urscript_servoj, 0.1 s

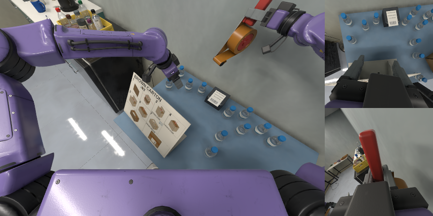R joints 123 74 64 92 -32 -23 -20, 671 -348 527, 86 50 -15, 44 -85 -30, 26. L joints 120 21 67 99 -51 -60 24, 503 -55 347, 19 -38 -90, -89 -46 0, 80. Torso joints 838. Base. Head 0 60. Camera 118 -2 757, 50 0 -87, 0 -100 0
servoj([2.1531, 1.2923, 1.1160, 1.6112, -0.5600, -0.3945, -0.3554]) # right
rq_move(183) # right
servoj([2.0901, 0.3602, 1.1770, 1.7198, -0.8874, -1.0407, 0.4193]) # left
rq_move(38) # left
set_torso([0.838])
set_base([0.000, 0.000, 0.0000])
set_head([-0.0001, 1.0497])

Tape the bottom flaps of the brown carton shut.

servoj([2.1551, 1.2926, 1.1167, 1.6116, -0.5597, -0.3931, -0.3537]) # right
rq_move(223) # right
servoj([2.0917, 0.3618, 1.1759, 1.7259, -0.8996, -1.0279, 0.4233]) # left
